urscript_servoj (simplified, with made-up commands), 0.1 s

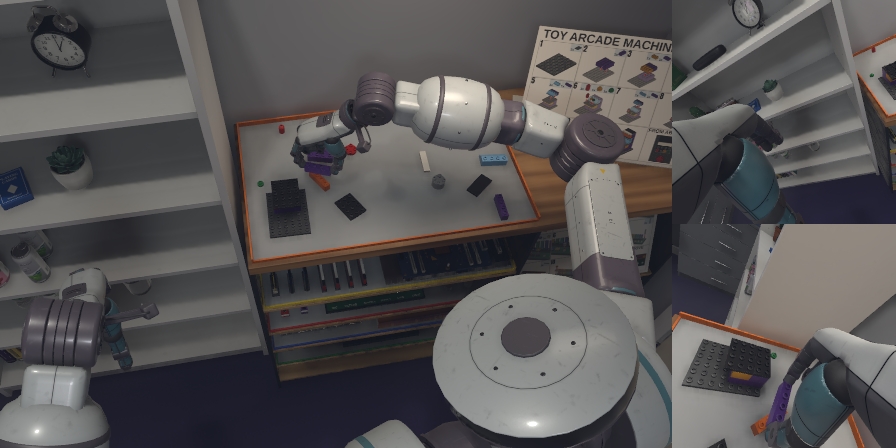R joints 129 40 -83 96 87 -61 9, 830 -44 91, 2 1 -100, 67 75 2, 36, tips 22 19 153, 22 96 155, 9 56 78. L joints 52 92 22 120 91 -90 31, 561 472 275, 0 0 -100, -100 0 0, 119, tips 21 14 152, 30 -130 154, 6 -130 154. Torso joints 268. Camera 28 340 1183, 49 -26 -83, -47 -88 0
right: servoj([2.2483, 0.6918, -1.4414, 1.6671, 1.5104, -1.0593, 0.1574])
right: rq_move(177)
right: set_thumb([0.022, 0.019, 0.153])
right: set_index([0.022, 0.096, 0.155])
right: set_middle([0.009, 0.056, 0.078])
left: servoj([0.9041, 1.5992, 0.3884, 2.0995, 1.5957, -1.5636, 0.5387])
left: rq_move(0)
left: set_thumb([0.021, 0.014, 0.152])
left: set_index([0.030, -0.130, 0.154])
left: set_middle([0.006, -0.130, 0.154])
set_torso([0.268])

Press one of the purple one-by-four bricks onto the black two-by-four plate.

right: servoj([2.2387, 0.6145, -1.4253, 1.5820, 1.6160, -1.0637, -0.0410])
right: rq_move(210)
right: set_thumb([0.024, 0.051, 0.147])
right: set_index([0.026, 0.064, 0.147])
left: servoj([0.9043, 1.5955, 0.3881, 2.1003, 1.5940, -1.5646, 0.5390])
set_torso([0.269])
